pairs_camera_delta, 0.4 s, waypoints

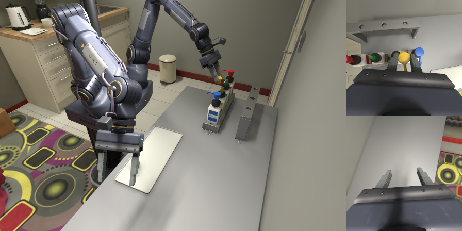R -144 161 534, -9 100 0, -99 -9 10, 72. L 215 -181 990, 45 86 25, -59 49 -64, 32. Base. Camera 722, 0 -79 -62

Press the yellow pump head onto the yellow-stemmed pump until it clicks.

R: position x=+0 y=+0 z=+0 | L: position x=+29 y=+8 z=+29 rotation rx=+0.0 ry=+0.1 rz=-0.2 grip=-32 | base forward=+0 left=+0 turn_left=+0.0
